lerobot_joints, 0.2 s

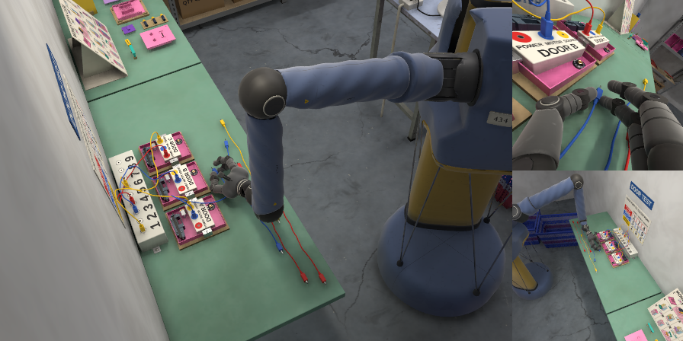R joints -52 129 -28 114 -69 -13 -32, 168 -924 22, -61 -68 -40, -78 45 42, 9, tips 0 -12 175, 15 26 178, -15 13 176. Torso joints 607. Base. Camera 1211 -521 1375, -61 -15 -78, -14 99 -8
{"j1.pos": -52.0, "j2.pos": 129.2, "j3.pos": -27.6, "j4.pos": 113.8, "j5.pos": -69.3, "j6.pos": -13.1, "j7.pos": -32.0, "grip.pos": 6, "thumb_x.pos": 0.0, "thumb_y.pos": -12.3, "thumb_z.pos": 174.6, "index_x.pos": 15.2, "index_y.pos": 26.1, "index_z.pos": 177.9, "middle_x.pos": -15.2, "middle_y.pos": 13.0, "middle_z.pos": 175.9, "t1.pos": 607.4, "forward.pos": 0.0, "left.pos": 0.0, "turn_left.pos": 0.0}

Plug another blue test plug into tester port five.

{"j1.pos": -47.6, "j2.pos": 131.0, "j3.pos": -31.2, "j4.pos": 114.9, "j5.pos": -67.1, "j6.pos": -11.6, "j7.pos": -32.1, "grip.pos": 0, "thumb_x.pos": 0.0, "thumb_y.pos": 0.6, "thumb_z.pos": 168.7, "index_x.pos": 15.2, "index_y.pos": 26.9, "index_z.pos": 177.9, "middle_x.pos": -15.2, "middle_y.pos": -4.2, "middle_z.pos": 168.3, "t1.pos": 607.9, "forward.pos": 0.0, "left.pos": 0.0, "turn_left.pos": 0.0}
